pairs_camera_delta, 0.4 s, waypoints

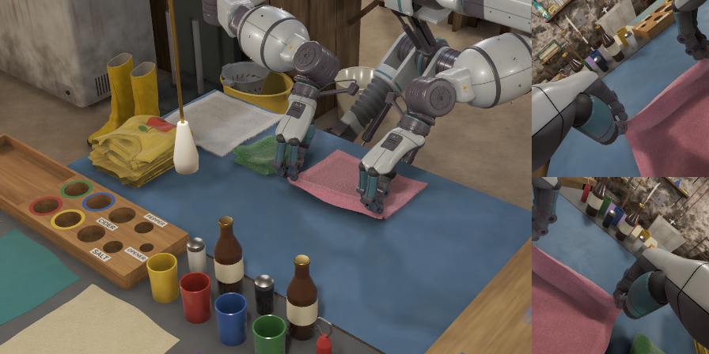R 63 -14 1742, -5 88 48, -52 39 -76, 0, tips 22 56 150, 30 68 154, 6 69 153. L 237 54 1632, -3 87 48, 73 -31 61, 0, tips 22 -51 151, 31 -69 154, 6 -66 152. Base. Camera 1805, -3 -83 -55

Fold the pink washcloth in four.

R: position x=+18 y=-37 z=+2 rotation rx=-3.6 ry=-1.9 rz=+3.1 thumb thumb_x=+2 thumb_y=+16 thumb_z=-7 index index_x=-1 index_y=-15 index_z=-6 middle middle_x=+0 middle_y=-6 middle_z=-2 | L: position x=+17 y=-37 z=+2 rotation rx=-4.0 ry=-2.1 rz=+3.0 thumb thumb_x=+2 thumb_y=-19 thumb_z=-8 index index_x=-2 index_y=+15 index_z=-6 middle middle_x=+0 middle_y=+4 middle_z=-2 | base forward=+0 left=+0 turn_left=+0.0
